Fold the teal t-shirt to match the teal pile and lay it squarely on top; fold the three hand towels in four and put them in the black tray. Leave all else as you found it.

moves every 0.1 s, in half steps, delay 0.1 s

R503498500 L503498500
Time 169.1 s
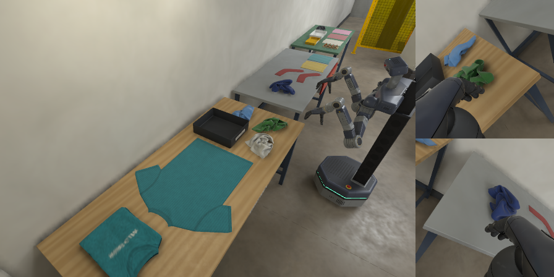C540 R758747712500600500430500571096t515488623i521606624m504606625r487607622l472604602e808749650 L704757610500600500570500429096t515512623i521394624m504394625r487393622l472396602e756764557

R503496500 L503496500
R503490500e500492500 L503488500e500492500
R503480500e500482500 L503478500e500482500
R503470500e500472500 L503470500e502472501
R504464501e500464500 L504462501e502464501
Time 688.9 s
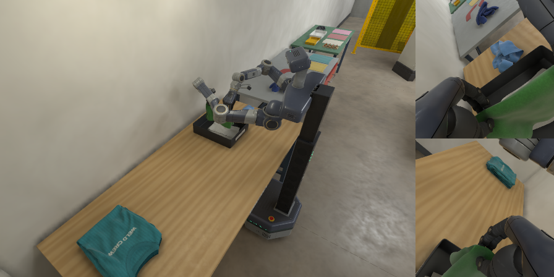C540 R542727597500600500444500417005t515540623i524560625m507560624r490543556l478541551e612678671 L505727622500600499444499417006t516461623i523440625m506440624r490457556l478458551e522692536

hold
hold
hold
hold
hold
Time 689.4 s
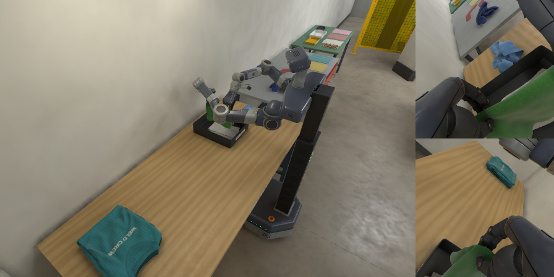C540 R542727597500600500444500417005t515540623i524560625m507560624r490543556l478541551e612678671 L505727622500600499444499417006t516461623i523440625m506440624r490457556l478458551e522692536

hold
hold
hold
hold
hold
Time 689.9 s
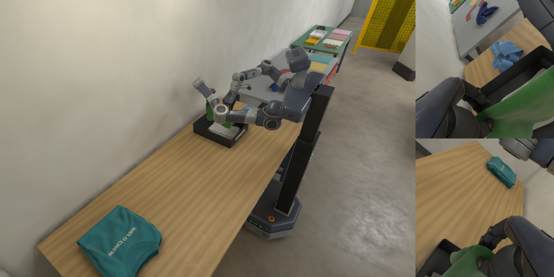C540 R542727597500600500444500417005t515540623i524560625m507560624r490543556l478541551e612678671 L505727622500600499444499417006t516461623i523440625m506440624r490457556l478458551e522692536

hold
hold
hold
hold
hold
hold
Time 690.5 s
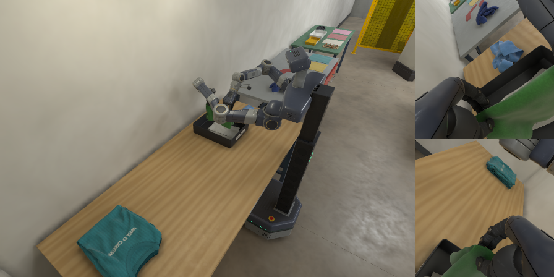C540 R542727597500600500444500417005t515540623i524560625m507560624r490543556l478541551e612678671 L505727622500600499444499417006t516461623i523440625m506440624r490457556l478458551e522692536

hold
R503502500 L503502500
R503514500495500504500 L504514501495500504500
R503528502490500507500 L503528502490500507500
R505538506487500508500 L504536505488500509500
R504542508486500509500 L504540505487500510500
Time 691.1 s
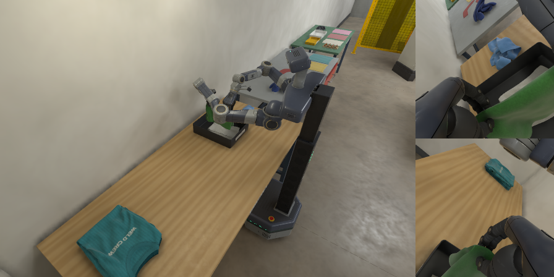C540 R541730597497600496444496417005t515540623i524560625m507560624r490543556l478541551e613682673 L505730622497600496444495417006t516461623i523440625m506440624r490457556l478458551e522693537

R505542506484500511500e523554520 L505542506484500511500i499510497
R507544508483498512500e529560522 L507544508484500511500m500508497e504502531
R507544510483500512500 L507544508484500511500e506498532
R509546512483500512500t502516494 L508544509483500512500
R512548514484500511500 L510546513484500511500t501482493m499508497
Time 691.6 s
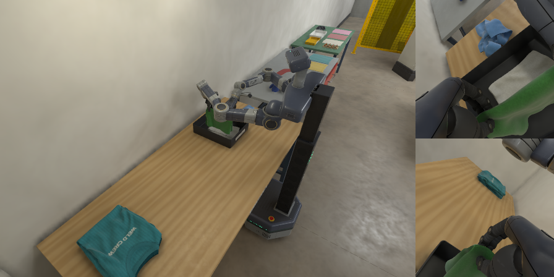C540 R542742599487597481445478419005t515540622i524560625m507561625r490543556l478541551e621697679 L505742624488597481446478419006t516462623i524442625m506441624r490457556l478458551e523694543

R514544518487500508500 L514544518488500509500i498509497
R519544524490500507500i498489496m499490496 L519542524490500507500
R524542531492500507500e550554503 L524540531494500505500t501481493i498509497
R526536535 L526536535
R528530536501500498500 L528530536
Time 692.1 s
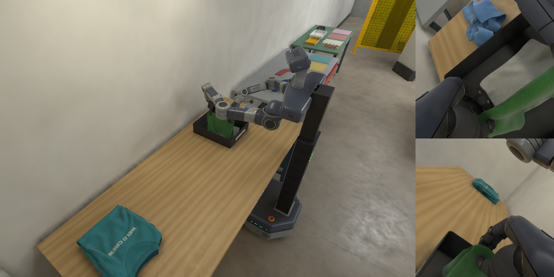C540 R546755605480593470448464423005t515541622i524561626m507561625r490543556l478541551e634717681 L509755629481593470448465422006t516463624i524442625m506442624r490457556l478458551e527697553

R528526539505500496500 L529526537504500498500i498510497m500508497
R528524539509500494500 L528522539508500496500
R526526535512500491500e518486509 L526526535512500494500t501480492e512518521
R523528533513500490500e508478509 L524528531514500491500m500508496e509520514
R523532530516500489500 L521532528517500490500i499510496
